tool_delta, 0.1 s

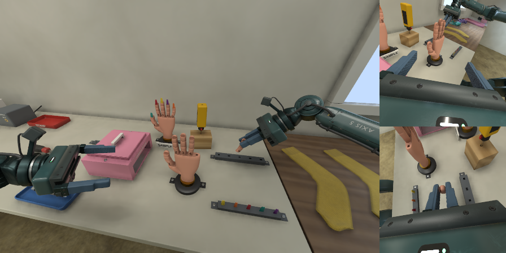R 191 314 396, -72 68 12, 17 1 99, 14. L -212 277 260, 92 22 31, 32 0 -95, 110. Base. Camera 476, 0 53 85, 100 0 0

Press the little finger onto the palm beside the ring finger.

R549477508500499500486 L500500500 B500500500
